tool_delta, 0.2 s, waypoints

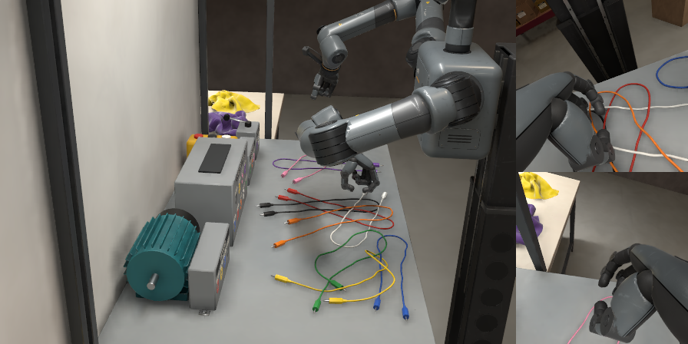R 204 645 2104, -37 93 -1, 38 16 91, 10, tips 17 28 108, 26 65 109, 6 44 75, -13 40 67. L 293 773 1630, -9 98 -20, -99 -11 -12, 10, tips 17 -28 108, 26 -65 109, 6 -44 75, -13 -40 66. Base. Camera 847, 0 40 92, 100 -1 0

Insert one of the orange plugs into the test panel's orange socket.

R500500500500500500500t500500500i500500500m500500499r500500500 L504539510493505531499t500500500i500500500m500500500r500500500 B500500500
